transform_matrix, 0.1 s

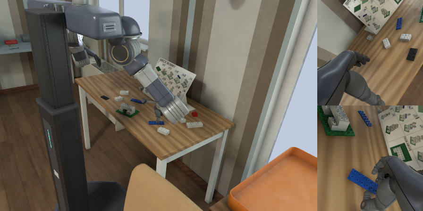R 425 -84 31, 0 0 -100, 67 74 0, 27, tips 16 18 106, 17 76 107, 6 44 75, -10 40 66, -22 39 60. L 400 583 202, 0 0 -100, -83 56 0, 96, tips 15 12 123, 21 -106 124, 4 -106 125, -13 -107 122, -28 -104 102. Base. Camera -472 -901 765, 66 59 -46, 69 -72 6
right matrix: -0.738 0.675 0.001 0.425 0.675 0.738 -0.002 -0.084 -0.002 -0.001 -1.000 0.031; gripper: 0.027; thumb: 0.016 0.018 0.106; index: 0.017 0.076 0.107; middle: 0.006 0.044 0.075; ring: -0.010 0.040 0.066; little: -0.022 0.039 0.060
left matrix: -0.564 -0.825 -0.001 0.400 -0.825 0.564 -0.003 0.583 0.003 -0.001 -1.000 0.202; gripper: 0.096; thumb: 0.015 0.012 0.123; index: 0.021 -0.106 0.124; middle: 0.004 -0.106 0.125; ring: -0.013 -0.107 0.122; little: -0.028 -0.104 0.102
base: 0.000 0.000 0.000

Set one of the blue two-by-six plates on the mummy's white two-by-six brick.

right matrix: -0.738 0.675 0.001 0.424 0.675 0.738 -0.002 -0.083 -0.002 -0.001 -1.000 0.029; middle: 0.006 0.044 0.074; little: -0.021 0.039 0.059
left matrix: -0.565 -0.825 0.000 0.400 -0.825 0.565 -0.002 0.583 0.002 -0.001 -1.000 0.202
